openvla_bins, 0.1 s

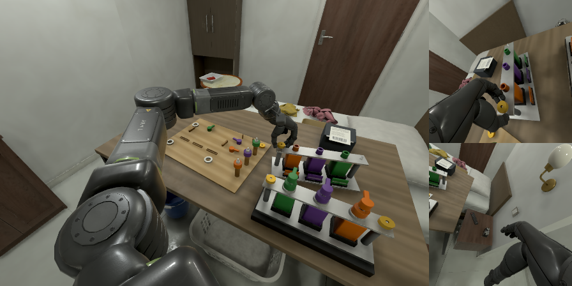R 489 241 0, 3 78 62, 81 -38 45, 96, tips 15 -12 123, 21 106 124, 4 106 125, -13 107 122, -28 104 102. L 249 4 665, 3 78 62, -98 15 -15, 30, tips 15 -25 124, 24 -69 126, 6 -69 126, -10 -40 66, -22 -39 59. Base. Head 54 37. Camera 1396, -3 -78 -62

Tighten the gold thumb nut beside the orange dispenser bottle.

128 128 128 128 128 128 255 128 128 128 128 128 128 128 128 128 128 128 128 128 128 128 128 128 128 127 104 110 79 128 128 128 128 128 128 128 128 128 128 128 128 128 128 128 128 128 128 128 128
